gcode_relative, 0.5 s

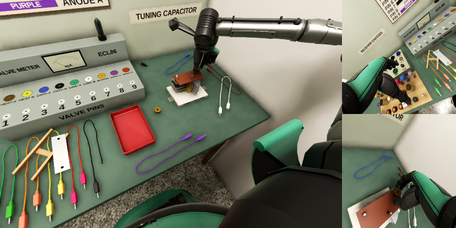R 506 -381 905, 1 1 -100, 56 -83 0, 29, tips 15 25 124, 24 69 126, 6 69 125, -10 40 66, -22 39 59. L 319 378 1071, 0 0 -100, -100 0 0, 96, tips 15 12 123, 21 -106 124, 4 -106 125, -13 -107 122, -28 -104 102. Base. Head -28 47. Camera 133 -37 1261, 49 -32 -81, -46 -89 7

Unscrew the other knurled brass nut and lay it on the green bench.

T1 G91 G1 X0.5 Y0.1 Z0.0 A0.1 B-0.1 C-53.4 S19.7
T1 M100 (thumb) -0.2 3.7 0.0
T1 M100 (index) 0.0 -5.5 0.0
T1 M100 (middle) 0.0 -4.8 0.0
